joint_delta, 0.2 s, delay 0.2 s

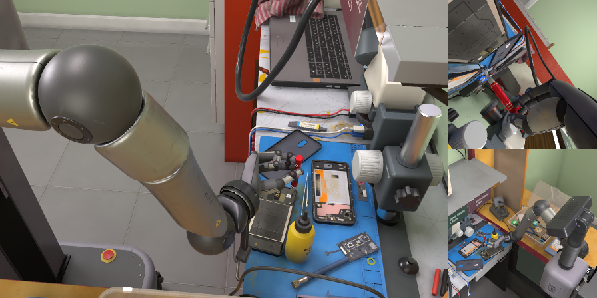R joints 108 15 9 96 -73 71 -85, 564 -25 119, 93 37 -2, -37 93 -6, 5, tips 15 30 104, 21 49 106, 5 47 105, -9 36 46. Torso joints 742. Camera 487 -531 654, -6 71 -70, 100 9 0

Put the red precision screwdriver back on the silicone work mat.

R481485633630924538203495t501516494i498490497m499493496r500500500
